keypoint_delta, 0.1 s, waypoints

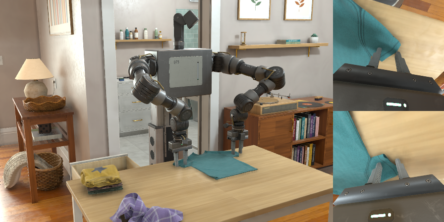R 64 625 1682, 3 100 2, -89 4 -46, 39. L 380 625 1848, -3 100 -1, 89 3 46, 39. Base. Camera 1445, 0 21 98, 100 1 0

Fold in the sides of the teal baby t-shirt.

R500503501499500498499499498 L501503502498501496499500495
